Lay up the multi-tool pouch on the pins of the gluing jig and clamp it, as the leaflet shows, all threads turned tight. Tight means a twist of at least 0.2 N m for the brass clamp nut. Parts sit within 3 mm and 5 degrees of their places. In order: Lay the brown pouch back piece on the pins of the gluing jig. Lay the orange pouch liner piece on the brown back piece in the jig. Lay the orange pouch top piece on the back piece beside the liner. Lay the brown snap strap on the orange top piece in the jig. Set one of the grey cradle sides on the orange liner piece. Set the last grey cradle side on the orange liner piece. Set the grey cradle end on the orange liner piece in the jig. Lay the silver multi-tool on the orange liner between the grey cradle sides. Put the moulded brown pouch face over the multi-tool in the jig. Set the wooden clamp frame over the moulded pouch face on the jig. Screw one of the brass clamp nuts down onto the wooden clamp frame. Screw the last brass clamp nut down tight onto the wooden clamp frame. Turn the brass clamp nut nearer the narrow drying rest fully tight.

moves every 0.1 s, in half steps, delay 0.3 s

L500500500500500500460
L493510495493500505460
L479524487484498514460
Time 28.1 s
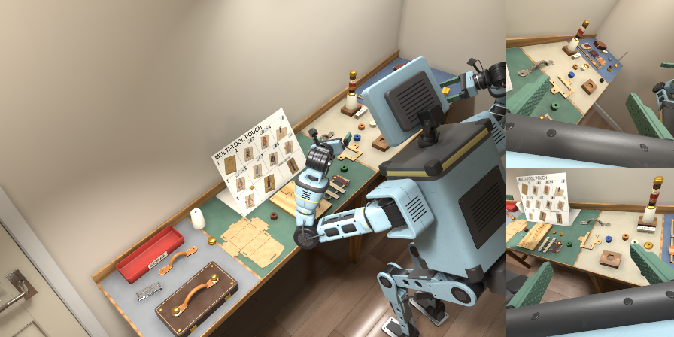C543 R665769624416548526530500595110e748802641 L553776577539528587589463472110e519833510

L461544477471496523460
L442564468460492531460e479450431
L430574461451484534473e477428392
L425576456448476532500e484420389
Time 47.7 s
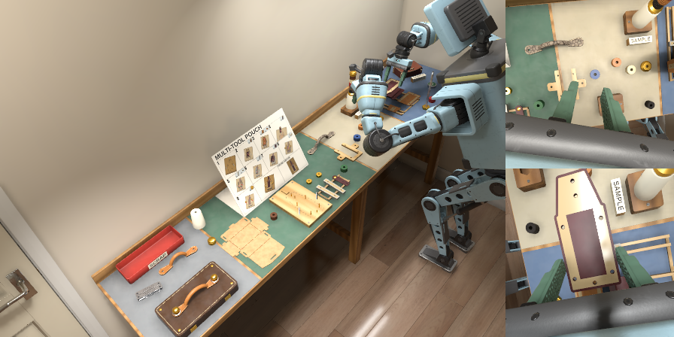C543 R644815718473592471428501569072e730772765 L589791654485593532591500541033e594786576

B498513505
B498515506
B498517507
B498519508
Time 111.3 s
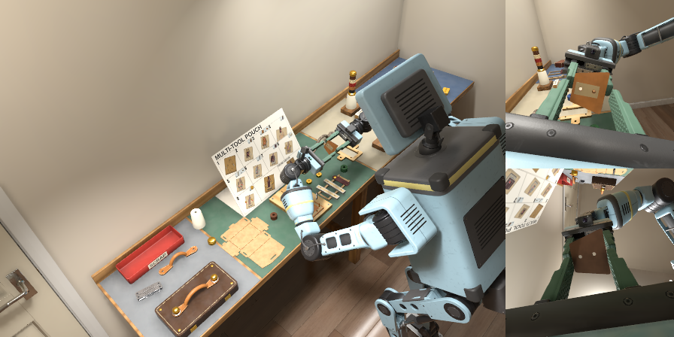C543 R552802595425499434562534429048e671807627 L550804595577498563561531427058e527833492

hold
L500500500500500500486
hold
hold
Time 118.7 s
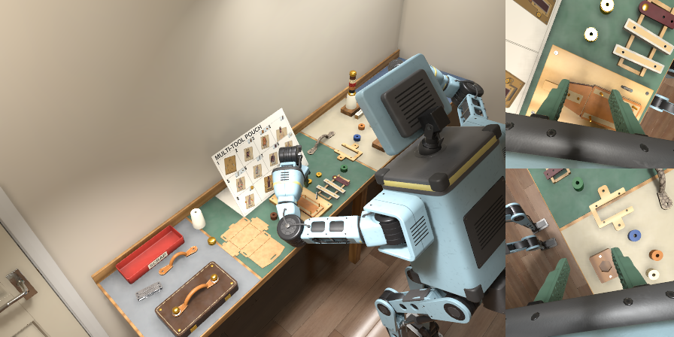C543 R610802638473595483449501586060e696778631 L522834577516596525588497453057e507803491

L569500531499436504500
L568500533501436504500
L566500533503436504500e531490558
L566500533505438505500e527472558
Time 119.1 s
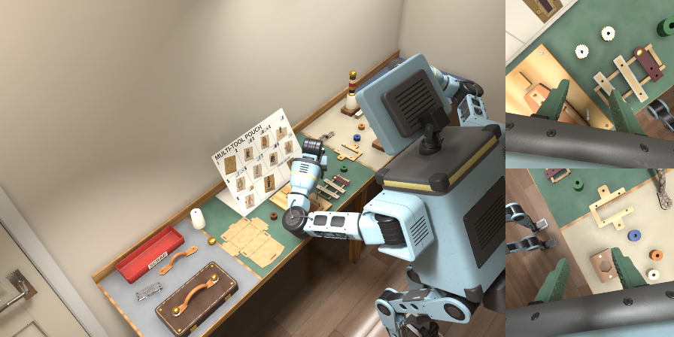C543 R610802638473595483449501586060e696778631 L535834583503597525600499492057e511805500

L567504531508438503500e529472556
L565516528510438503500e533474555
L557532527512442503500e534480549
L545544524512454503500e535500539
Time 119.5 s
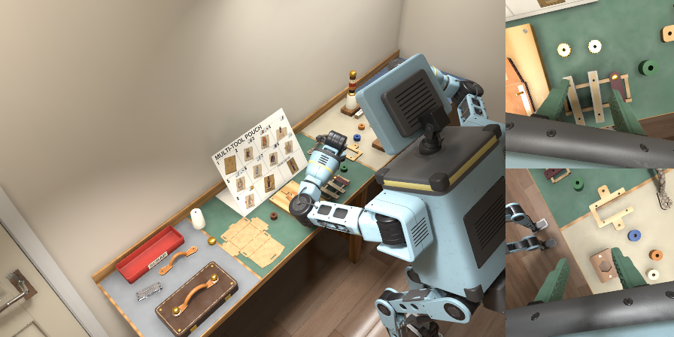C543 R610802638473595483449501586060e696778631 L552834591487596525590501543057e520802516

L527544513508470503500
L510536503504486501500
L502518500
hold
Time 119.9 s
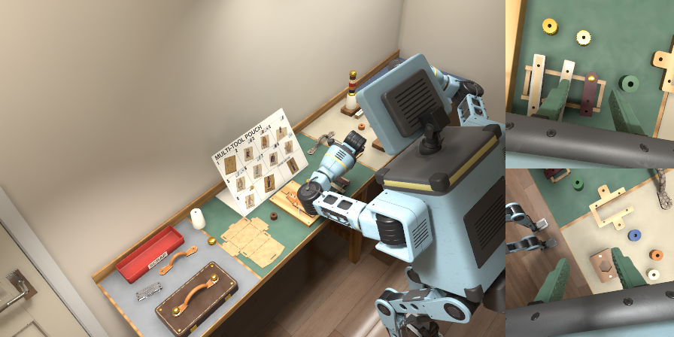C543 R610803638473595483449501586060e696778631 L562842596476594525570499571057e527801524

L500500500500500500500
hold
L500502500500500500476
L500508498
L500514498
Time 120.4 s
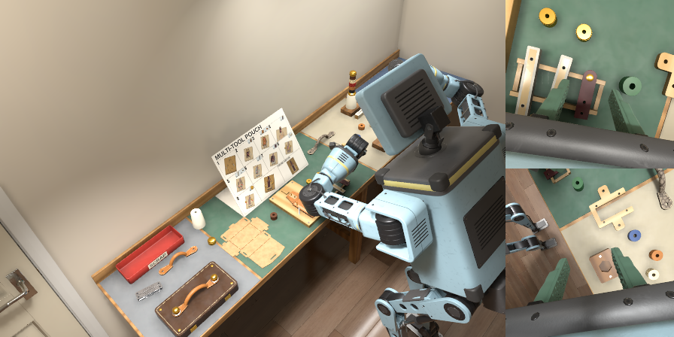C543 R610802638473595483449501586060e696778631 L562845596475594525569499573057e527803524

L500518500
L500518500500502500500
L500522500
L498526500
